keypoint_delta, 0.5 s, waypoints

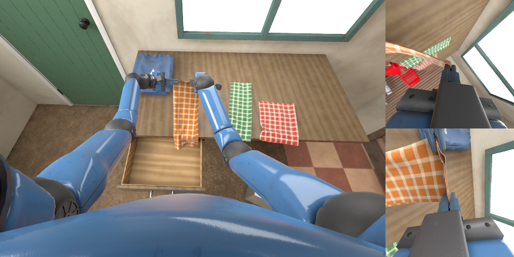R 21 677 644, -12 70 71, 3 -71 71, 7. L -95 680 651, 80 44 41, 3 -71 71, 3. Base. Camera 1714, 0 88 47, 100 0 0

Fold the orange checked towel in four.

R500500500500503497500497503 L500500500500497504499503497 B500500500
